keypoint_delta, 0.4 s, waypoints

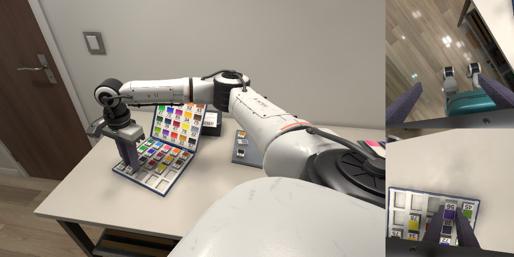R -207 437 412, 0 100 0, -89 0 46, 25. L -236 160 -45, 0 100 0, 57 0 82, 128. Base. Head -55 35. Camera 478, 0 57 82, 100 0 0

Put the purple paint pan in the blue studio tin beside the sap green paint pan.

R499514499513500494487500508 E500500
